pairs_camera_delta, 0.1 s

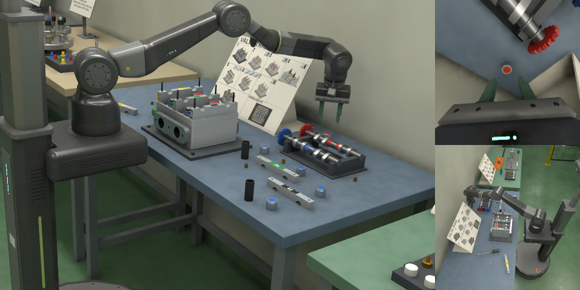R 380 -94 1989, -1 82 58, -98 -11 14, 46. Base. Camera 695, 5 -93 -36

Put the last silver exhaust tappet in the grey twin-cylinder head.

position x=-1 y=+0 z=+0 | base forward=+0 left=+0 turn_left=+0.0
